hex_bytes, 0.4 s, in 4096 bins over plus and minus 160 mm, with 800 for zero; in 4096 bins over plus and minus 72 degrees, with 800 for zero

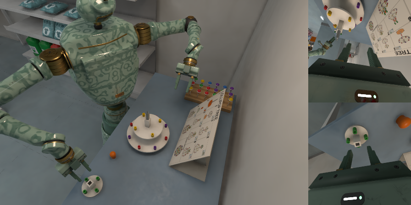R -311 782 267, 33 91 -23, 58 -1 81, 44. L 146 597 632, -29 68 -68, 92 2 -38, 50. Base. Camera 892, 1 74 67, 100 -1 0

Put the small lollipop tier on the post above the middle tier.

8247E695181F82983599CA47A3161573080173F8C5800800800
